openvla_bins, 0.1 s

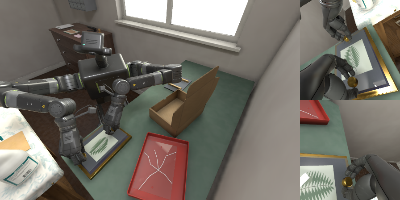R -293 237 589, 0 73 68, 28 65 -70, 26, tips 15 26 125, 25 67 125, 7 67 125, -10 42 57, -22 41 51. L -186 142 691, 2 73 69, 41 -63 66, 27, tips 14 -25 125, 24 -67 125, 6 -68 125, -10 -42 57, -22 -41 52. Base. Camera 605, -1 -73 -68

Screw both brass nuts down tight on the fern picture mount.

128 128 128 127 102 105 71 128 128 128 127 129 128 128 128 128 128 128 129 128 128 129 128 128 128 127 103 104 73 128 128 128 128 128 128 128 128 128 128 128 129 128 128 129 128 128 128
